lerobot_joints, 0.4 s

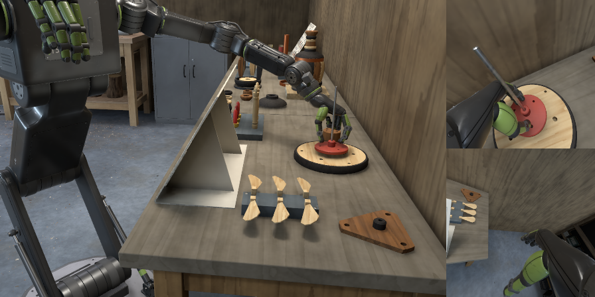R joints 98 54 -66 120 -104 98 -118, 448 -202 375, 0 0 -100, 100 0 0, 96, tips 15 -12 123, 21 106 124, 4 106 125, -13 107 122, -28 104 102. L joints 57 63 -71 63 68 -33 50, 592 521 66, 20 -25 -95, -81 -58 -2, 41, tips 14 -19 124, 24 -75 125, 6 -74 125, -10 -40 63, -21 -40 56. Torso joints 453. Base. Camera 1095 -523 464, -62 69 -36, 74 67 1
{"right_j1.pos": 98.3, "right_j2.pos": 53.9, "right_j3.pos": -66.1, "right_j4.pos": 119.9, "right_j5.pos": -104.3, "right_j6.pos": 98.2, "right_j7.pos": -118.5, "right_grip.pos": 100, "right_thumb_x.pos": 14.9, "right_thumb_y.pos": -12.0, "right_thumb_z.pos": 123.1, "right_index_x.pos": 21.1, "right_index_y.pos": 105.7, "right_index_z.pos": 124.2, "right_middle_x.pos": 3.9, "right_middle_y.pos": 106.3, "right_middle_z.pos": 125.3, "right_ring_x.pos": -12.5, "right_ring_y.pos": 106.7, "right_ring_z.pos": 121.6, "right_little_x.pos": -28.1, "right_little_y.pos": 104.4, "right_little_z.pos": 102.2, "left_j1.pos": 57.3, "left_j2.pos": 63.3, "left_j3.pos": -71.4, "left_j4.pos": 63.3, "left_j5.pos": 67.5, "left_j6.pos": -33.4, "left_j7.pos": 49.7, "left_grip.pos": 43, "left_thumb_x.pos": 14.4, "left_thumb_y.pos": -18.6, "left_thumb_z.pos": 124.4, "left_index_x.pos": 23.6, "left_index_y.pos": -75.0, "left_index_z.pos": 125.5, "left_middle_x.pos": 6.0, "left_middle_y.pos": -74.2, "left_middle_z.pos": 125.0, "left_ring_x.pos": -9.6, "left_ring_y.pos": -40.0, "left_ring_z.pos": 62.7, "left_little_x.pos": -21.4, "left_little_y.pos": -40.0, "left_little_z.pos": 56.1, "t1.pos": 453.0, "forward.pos": 0.0, "left.pos": 0.0, "turn_left.pos": 0.0}

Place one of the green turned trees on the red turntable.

{"right_j1.pos": 98.3, "right_j2.pos": 53.9, "right_j3.pos": -66.1, "right_j4.pos": 119.9, "right_j5.pos": -104.3, "right_j6.pos": 98.2, "right_j7.pos": -118.4, "right_grip.pos": 100, "right_thumb_x.pos": 14.9, "right_thumb_y.pos": -12.0, "right_thumb_z.pos": 123.1, "right_index_x.pos": 21.1, "right_index_y.pos": 105.6, "right_index_z.pos": 124.3, "right_middle_x.pos": 3.9, "right_middle_y.pos": 106.3, "right_middle_z.pos": 125.3, "right_ring_x.pos": -12.6, "right_ring_y.pos": 106.7, "right_ring_z.pos": 121.6, "right_little_x.pos": -28.2, "right_little_y.pos": 104.3, "right_little_z.pos": 102.2, "left_j1.pos": 56.8, "left_j2.pos": 64.2, "left_j3.pos": -71.2, "left_j4.pos": 63.4, "left_j5.pos": 68.9, "left_j6.pos": -33.0, "left_j7.pos": 48.3, "left_grip.pos": 44, "left_thumb_x.pos": 14.5, "left_thumb_y.pos": -17.7, "left_thumb_z.pos": 124.4, "left_index_x.pos": 23.6, "left_index_y.pos": -75.9, "left_index_z.pos": 125.4, "left_middle_x.pos": 6.0, "left_middle_y.pos": -74.2, "left_middle_z.pos": 124.8, "left_ring_x.pos": -9.6, "left_ring_y.pos": -40.3, "left_ring_z.pos": 65.5, "left_little_x.pos": -21.4, "left_little_y.pos": -39.1, "left_little_z.pos": 59.0, "t1.pos": 453.0, "forward.pos": 0.2, "left.pos": 0.1, "turn_left.pos": 0.0}
